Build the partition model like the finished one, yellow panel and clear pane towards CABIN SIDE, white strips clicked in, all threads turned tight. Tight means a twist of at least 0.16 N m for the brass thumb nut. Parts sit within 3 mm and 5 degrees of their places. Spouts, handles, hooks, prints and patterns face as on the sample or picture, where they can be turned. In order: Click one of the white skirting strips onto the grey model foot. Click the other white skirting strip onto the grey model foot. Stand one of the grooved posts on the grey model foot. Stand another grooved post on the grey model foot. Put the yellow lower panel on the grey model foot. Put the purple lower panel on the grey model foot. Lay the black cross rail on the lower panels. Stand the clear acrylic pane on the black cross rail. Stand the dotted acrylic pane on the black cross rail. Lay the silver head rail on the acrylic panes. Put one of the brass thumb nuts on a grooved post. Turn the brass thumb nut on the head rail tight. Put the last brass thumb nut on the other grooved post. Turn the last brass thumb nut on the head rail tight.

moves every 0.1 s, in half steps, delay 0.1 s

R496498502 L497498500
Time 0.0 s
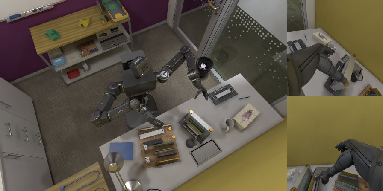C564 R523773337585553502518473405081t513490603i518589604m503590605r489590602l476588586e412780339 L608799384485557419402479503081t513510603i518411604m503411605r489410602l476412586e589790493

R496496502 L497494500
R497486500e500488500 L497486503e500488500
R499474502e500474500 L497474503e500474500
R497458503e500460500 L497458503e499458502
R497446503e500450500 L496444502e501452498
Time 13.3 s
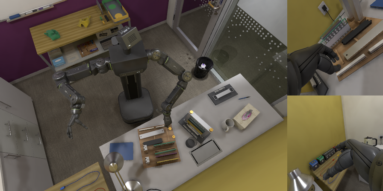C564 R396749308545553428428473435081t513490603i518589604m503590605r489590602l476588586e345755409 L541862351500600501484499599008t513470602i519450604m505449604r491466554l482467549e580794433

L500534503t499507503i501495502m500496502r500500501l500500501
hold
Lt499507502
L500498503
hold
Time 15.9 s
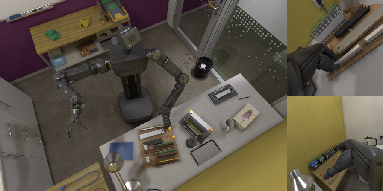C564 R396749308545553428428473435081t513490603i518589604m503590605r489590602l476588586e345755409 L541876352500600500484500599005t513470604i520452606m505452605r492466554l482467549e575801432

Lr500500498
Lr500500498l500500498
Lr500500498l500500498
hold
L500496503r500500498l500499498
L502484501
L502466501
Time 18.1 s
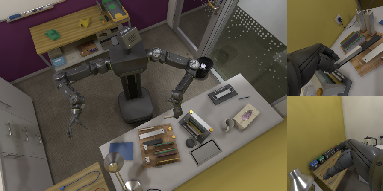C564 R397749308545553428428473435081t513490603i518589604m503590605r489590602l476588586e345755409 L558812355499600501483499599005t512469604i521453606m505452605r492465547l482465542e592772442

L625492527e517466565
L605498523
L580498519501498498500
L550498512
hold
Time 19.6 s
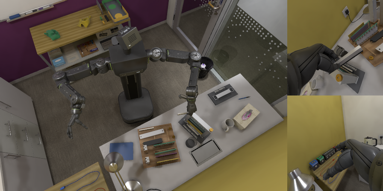C564 R397749308545553428428473435081t513490603i518589604m503590605r489590602l476588586e345755408 L582811360500600502482498598005t512469604i521453606m505452605r492465547l482465542e595765456

hold
Lt503481492i497512495m500509496r499499500
B500505502
B501515506
B501526511
B501535516
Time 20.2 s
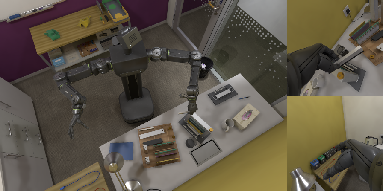C564 R399749308546553429429474435081t513490603i518589604m503590605r489590602l476588586e348755408 L584810361500600502481498598005t512469604i520453606m506452605r491464547l481465542e598765457

B501544520
B501552523
L500498503499500502500 B501557525
B502561527
B502564528
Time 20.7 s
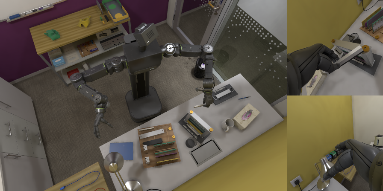C564 R441749309552553433435473429081t513490603i518589604m503590605r489590602l476588586e377755405 L621810378499600502473498596005t512469604i520453606m506452605r491464547l481465542e622765473

L502500501 B501564528
B501563528
B501560526
B501555524
B501548521
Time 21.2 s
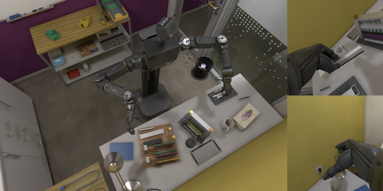C564 R487749315558553438442473423081t513490603i518589604m503590605r489590602l476588586e417755404 L659811400499600501464498593005t512469604i520453606m506452605r491464547l481465542e653765497

B501540518
B501531514
B501522510
B501511505
hold
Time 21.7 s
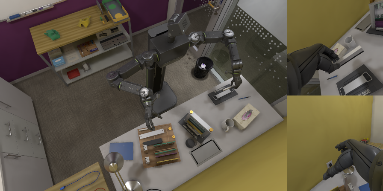C564 R517748321561553441447473420081t513490603i518589604m503590605r489590602l476588586e440756405 L683811417499600501458499591005t512469604i520453606m506452605r491464547l481465542e671765513

Lt504481493
hold
hold
hold
L521502512500498500500
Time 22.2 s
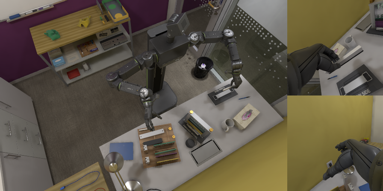C564 R515749320562553442447474420081t513490603i518589604m503590605r489590602l476588586e441755405 L682810417499600501458498591005t513470604i520453606m506452605r491464547l481465542e671765513

L538504520498496499500
L560514531498492499500
L575530538497490500500
L578552540498490499500
L571574537498492499500
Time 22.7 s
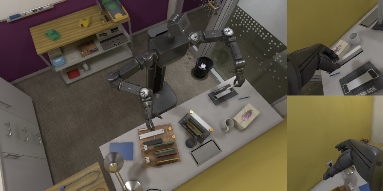C564 R516749320562553442447473420081t513490603i518589604m503590605r489590602l476588586e441755405 L691813421499600500455499589005t513470604i520453606m506452605r491464547l481465542e671765516

L553590527498494499500
L536600519498496499500
L517604511
L508606506
L500606503
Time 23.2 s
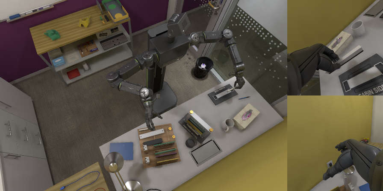C564 R516749320562553442447473420081t513490603i518589604m503590605r489590602l476588586e441755405 L702831426499600500451500587005t513470604i520453606m506452605r491464547l481465542e670768516

L499604502
L497604503
L497604503
L496604502e492544462
L497600500
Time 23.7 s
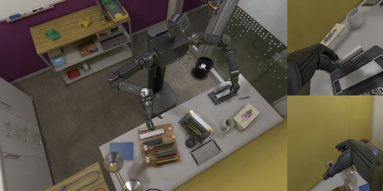C564 R516749321562553442447473420081t513490603i518589604m503590605r489590602l476588586e441755405 L702856426499600499451500587005t513470604i520453606m506452605r491464547l481465542e670777511

L497586500
L499566502
L497540503
L499518502
hold
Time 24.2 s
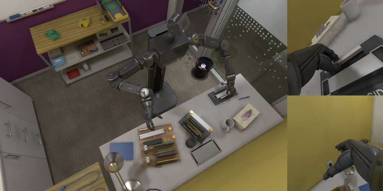C564 R516749320562553442447473420081t513490603i518589604m503590605r489590602l476588586e441755405 L702871426499600499451500587005t513470604i520453606m506452605r491464547l481465542e668785504

hold
hold
L500500503
L500506503502502501500
L502510504
L502512504502504501500
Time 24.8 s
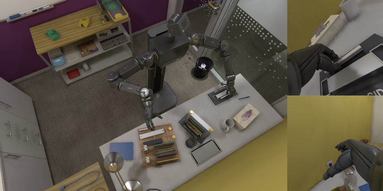C564 R516749320562553442447473420081t513490603i518589604m503590605r489590602l476588586e441755405 L702872426499600500452500588005t513470604i520453606m506452605r491464547l481465542e668786504

L502512504
L500512503
L500512503
L499512502
L499512502
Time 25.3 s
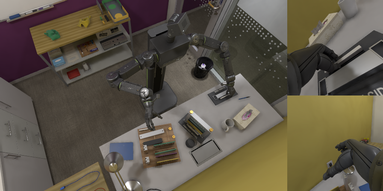C564 R516749320562553442447473420081t513490603i518589604m503590605r489590602l476588586e441755405 L702875427499600500453499588005t513470604i520453606m506452605r491464547l481465542e667787502

L499512502
hold
hold
hold
L502500501500500500500
Lt504480492i498510496
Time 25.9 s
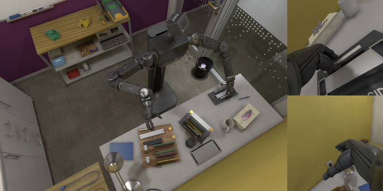C564 R515749321562553442447473420081t513490603i518589604m503590605r489590602l476588586e441755405 L702876427499600500453499588005t513470604i520453605m506453605r491464547l481465542e667788501

L502502501
hold
L500500503
hold
hold
hold
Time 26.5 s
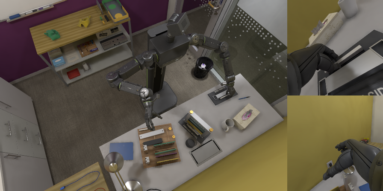C564 R516749320562553442447473420081t513490603i518589604m503590605r489590602l476588586e441755405 L702875427499600500453499588005t513470604i521453605m506453605r491464547l481465542e667787502

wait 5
Lt502487495i498506497m499505498
L499506502t500498500i500501500m500501500
L497510500t500501500i500499500m500499500
L497510500t500501500i500499500m500498500
Lt500501500i500498500m500498500
L499506502t500503500i500497500m500497500
Lt500507500i500492500m500494500r500501502l500501502
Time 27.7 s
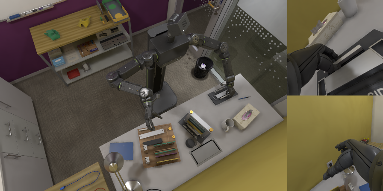C564 R516749320562553442447473420081t513490603i518589604m503590605r489590602l476588586e441755405 L702876427499600500453499588008t513472605i521452605m506450605r491464547l481465542e667788501

L499504502t500508500i499494500r500501503
Lt500509500r500502506l501501505
Lt500509501l500500503
Lt500509501r500500503l500500502
L496498505t500510502m499500500r500500502l500500501
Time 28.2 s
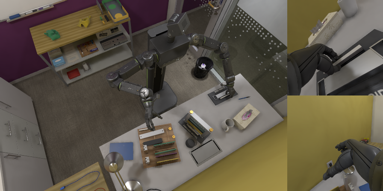C564 R516749320562553442447473420081t513490603i518589604m503590605r489590602l476588586e441755405 L702877426499600500453499588017t513474603i520445606m506445605r491466552l482466547e667788501

L498492506l501500501
L498478506t500511502r500500502l501500501
L498458506l500500501
L499426502t500500501l500500501
L495400503t500494500l500500501
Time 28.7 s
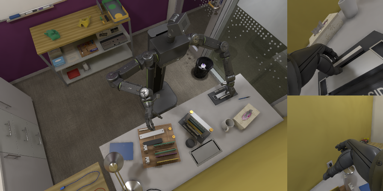C564 R516749320562553442447473420081t513490603i518589604m503590605r489590602l476588586e441755405 L702874427499600500453499588027t513484605i520445606m505444605r491466555l482466548e667786503

L485380506498502499500
L462380515497502495500t500495499
L430396526490502490500
L399424539485500483500
L375452545482502480500
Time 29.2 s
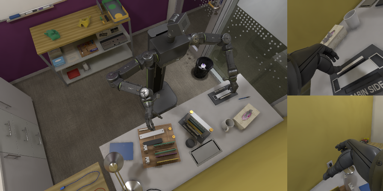C564 R516749320562553442447473420081t513490603i518589604m503590605r489590602l476588586e441755405 L698852428502600498453502588020t513477604i520445606m505444605r491466555l482466549e670774515

L364472547478502479500
L361488547478502479500
L371494542478502482500
L391498535481502485500
L422498526486502489500
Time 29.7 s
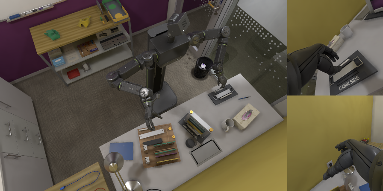C564 R516749321562553442447473420081t513490603i518589604m503590605r489590602l476588586e441755405 L672845437518597485456521587020t513477604i520445606m505444605r491466555l482466549e667768527

L456500516
L480500509
hold
hold
hold
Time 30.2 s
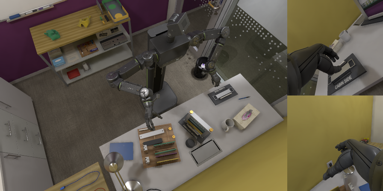C564 R516749320562553442447473420081t513490603i518589604m503590605r489590602l476588586e441755405 L662845440523595479458529586020t513477604i520445606m505444605r491466555l482466549e667769528

B500499500
B500495498
B500487496
B500479494
B500472492
B501465490
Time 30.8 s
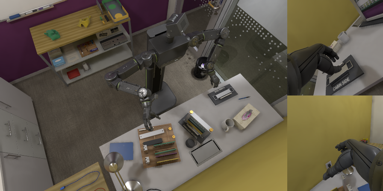C564 R511748319561553441446473420081t513490603i518589604m503590605r489590602l476588586e436755404 L658845437522595479459529586020t513477604i520445606m505444605r491466555l482466549e663768524

L496498499500500500500 B501459488
B500453487
B500448485
B500443484
B500439482
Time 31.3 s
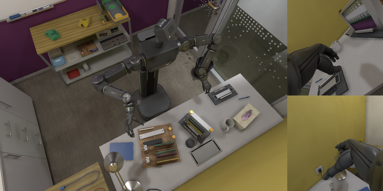C564 R482749310558553438442473423081t513490603i518589604m503590605r489590602l476588586e412755398 L634845421521595478463528588020t513477604i520445606m505444605r491466555l482466549e644769508

B500436482
B500433481
B500432480
B500431480
B500432481
